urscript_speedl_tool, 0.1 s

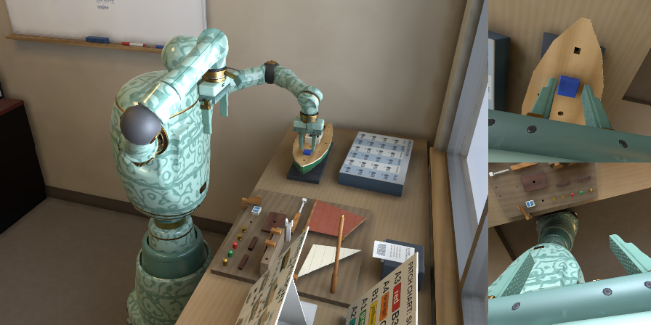R -82 522 1136, 0 100 0, -33 0 -95, 110. L 239 830 1545, 1 100 2, -95 0 32, 37. Base. Camera 1800, 0 50 87, 100 1 0

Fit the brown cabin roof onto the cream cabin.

speedl(in_tool([0.000, 0.000, 0.000, 0.00, 0.00, 0.00]), a=5) # right
rq_move(0) # right
speedl(in_tool([0.178, 0.005, -0.022, 0.00, 0.00, 0.00]), a=5) # left
rq_move(170) # left
set_base([0.000, 0.000, 0.00])
